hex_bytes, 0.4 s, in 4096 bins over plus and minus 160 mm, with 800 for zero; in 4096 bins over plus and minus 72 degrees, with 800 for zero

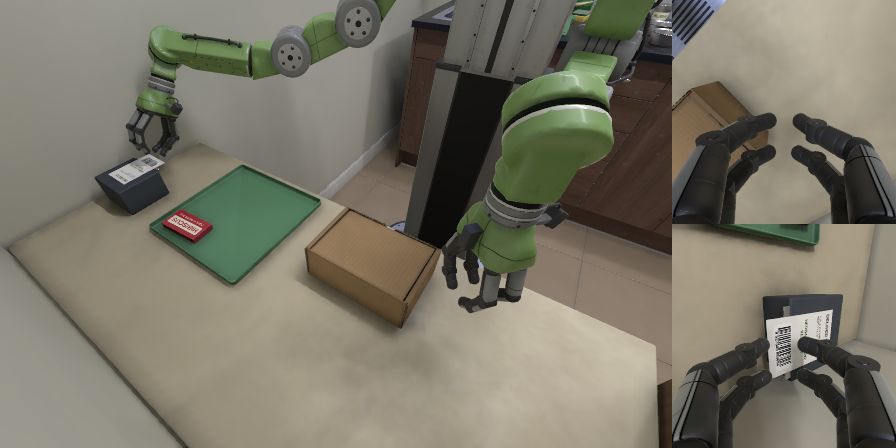R -500 436 722, -32 82 -47, -47 -57 -67, 26, tips 18 -21 146, 18 21 146, -18 21 147, -18 -21 146. L 191 393 252, -1 100 -3, 26 -3 -97, 15, tips 18 16 147, 18 -15 146, -18 -16 147, -18 16 146. Base. Camera 542, -1 71 70, 100 2 0

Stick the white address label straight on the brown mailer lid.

7FD7E393B7F68067F1CAA800800800800800800800800800800800800800800800800800800E18800800800800800800800800800800800800800800800
